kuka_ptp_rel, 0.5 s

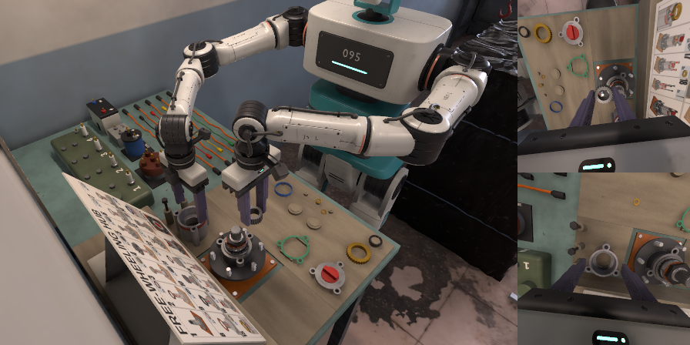R joints 81 25 -86 66 82 -87 44, 577 -172 908, 0 0 -100, 5 100 0, 85. L joints 92 6 -89 64 92 -93 -34, 532 13 990, -2 0 -100, 100 -4 -2, 41. Torso joints 402. Base. Camera 919 358 1602, -56 -47 -68, -65 76 1

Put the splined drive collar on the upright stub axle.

L: PTP_REL {A1 -0.92, A2 -9.12, A3 0.21, A4 -18.51, A5 -1.41, A6 0.51, A7 -9.52}
L: GRIP(31.2)
